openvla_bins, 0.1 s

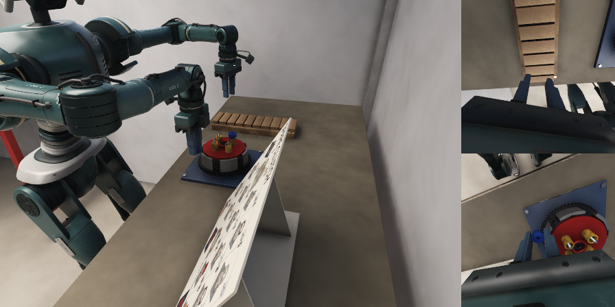R -101 -16 856, 2 86 51, 38 -48 79, 23. L -6 -233 1139, 3 85 52, -56 44 -70, 30. Base. Camera 531, -3 -85 -52

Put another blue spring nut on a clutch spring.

132 123 129 126 104 112 0 128 128 128 128 128 128 69 128 128 128
